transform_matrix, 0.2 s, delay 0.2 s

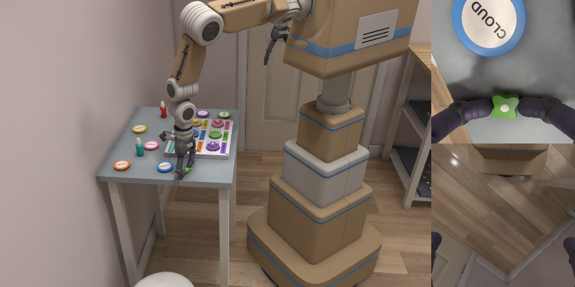R 360 -22 938, -2 0 -100, 0 100 0, 126, tips 0 -74 146, 0 74 147. L 45 629 777, 0 0 -100, 61 -79 0, 23, tips 0 22 129, 0 -18 130. Base. Camera -885 1088 1559, 71 -44 -54, -54 -84 -2
right matrix: -1.000 0.000 -0.021 0.360 0.000 1.000 0.001 -0.022 0.021 0.001 -1.000 0.938; gripper: 0.126; thumb: 0.000 -0.074 0.146; index: 0.000 0.074 0.147
left matrix: 0.790 0.613 -0.002 0.045 0.613 -0.790 -0.001 0.629 -0.002 -0.001 -1.000 0.777; gripper: 0.023; thumb: 0.000 0.022 0.129; index: 0.000 -0.018 0.130
base: 0.000 0.000 0.000

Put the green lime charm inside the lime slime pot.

left matrix: 0.785 0.619 -0.002 0.045 0.619 -0.785 -0.002 0.629 -0.003 0.000 -1.000 0.788; gripper: 0.008; thumb: 0.000 0.020 0.129; index: 0.000 -0.016 0.129
